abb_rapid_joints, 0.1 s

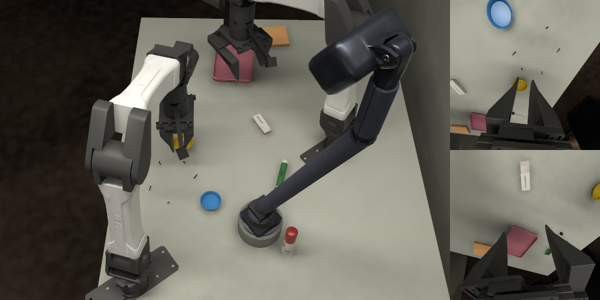R joints 18 6 96 76 90 18, 309 -204 129, 4 0 -100, -1 100 0, 75. L joints 52 14 95 70 90 17, 236 57 95, 2 -2 -100, 57 82 -1, 24. Camera -357 365 1069, 45 -33 -83, -59 -81 0
T_ROB_R: MoveAbsJ [18.5,6.0,96.2,75.8,90.5,17.7], vmax, fine, tool0;
T_ROB_R: g_MoveTo 75.0;
T_ROB_L: MoveAbsJ [51.7,13.7,94.8,69.6,90.2,17.1], vmax, fine, tool0;
T_ROB_L: g_MoveTo 24.3;

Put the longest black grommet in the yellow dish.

T_ROB_R: MoveAbsJ [12.9,4.5,97.9,75.8,90.5,12.1], vmax, fine, tool0;
T_ROB_L: MoveAbsJ [57.8,14.3,97.2,66.1,89.9,10.5], vmax, fine, tool0;
